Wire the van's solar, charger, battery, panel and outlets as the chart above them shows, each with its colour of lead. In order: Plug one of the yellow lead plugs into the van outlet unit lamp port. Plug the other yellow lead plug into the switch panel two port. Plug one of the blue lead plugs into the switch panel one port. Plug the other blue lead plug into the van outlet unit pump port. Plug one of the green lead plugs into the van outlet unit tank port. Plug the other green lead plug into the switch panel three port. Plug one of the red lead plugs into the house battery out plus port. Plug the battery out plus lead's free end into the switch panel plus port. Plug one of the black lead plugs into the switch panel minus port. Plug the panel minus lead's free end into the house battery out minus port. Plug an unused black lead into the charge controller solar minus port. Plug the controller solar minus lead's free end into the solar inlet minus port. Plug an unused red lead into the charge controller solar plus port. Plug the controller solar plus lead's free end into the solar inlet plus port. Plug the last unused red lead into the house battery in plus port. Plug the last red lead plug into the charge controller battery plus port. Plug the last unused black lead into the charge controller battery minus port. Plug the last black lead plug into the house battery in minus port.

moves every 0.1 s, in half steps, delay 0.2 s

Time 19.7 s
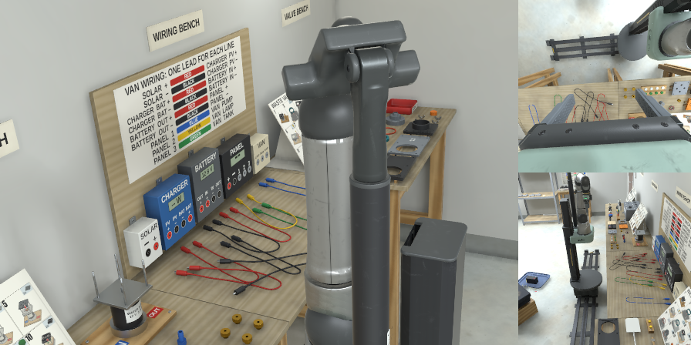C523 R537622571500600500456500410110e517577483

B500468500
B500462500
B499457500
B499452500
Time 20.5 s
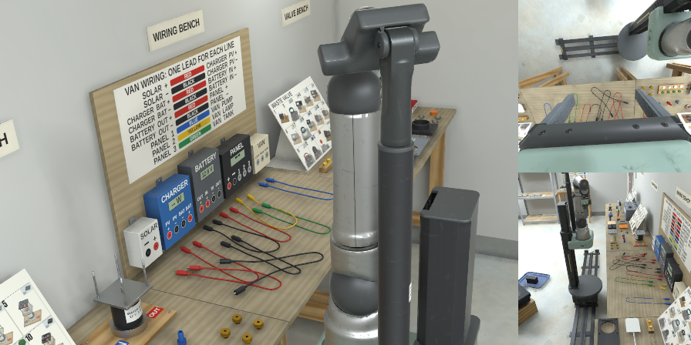C523 R552622601500600500456500410110e532577511

B499434500
B500431500
B500429500
B499428501
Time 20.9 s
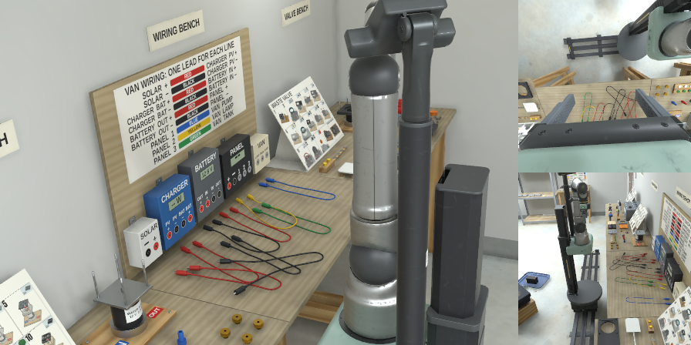C523 R565622627500600500456500410110e544577536

B499428501
B500428500
B500429500
B499430500
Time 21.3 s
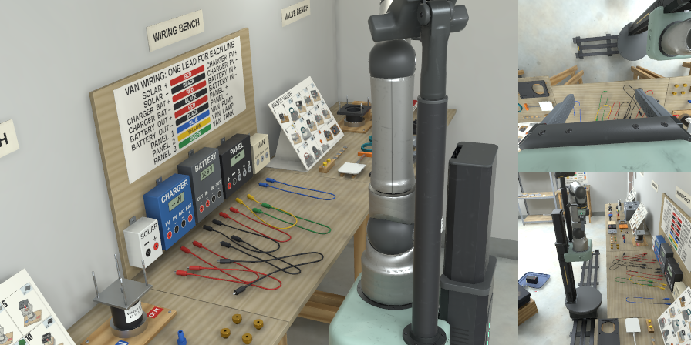C523 R579622655500600500456500410110e558577565

B499432500
B500434500
B499437501
B499440501
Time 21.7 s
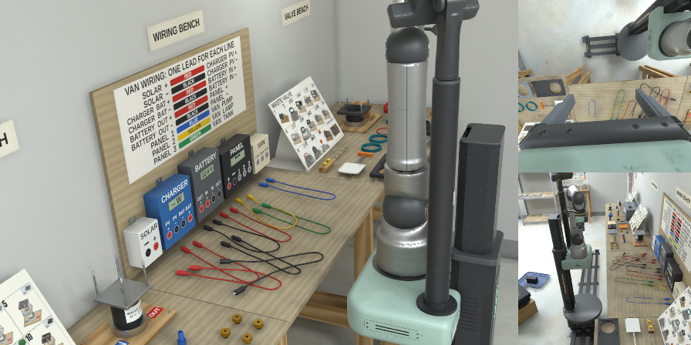C523 R593622683500600500456500410110e572577592

B500444500
B500448500
B499453500
B499459500
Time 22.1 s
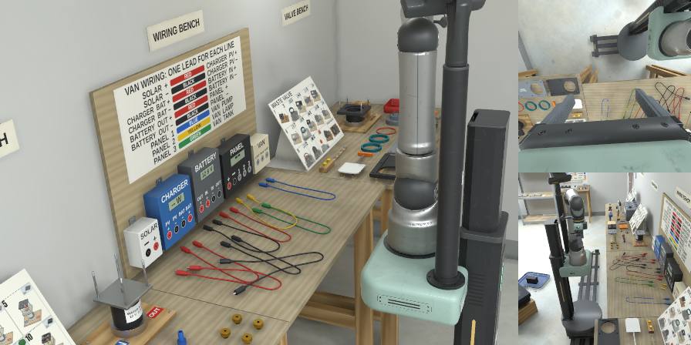C523 R604622706500600500456500410110e584577616

B500464500
B500470500
B500476500
B500482500
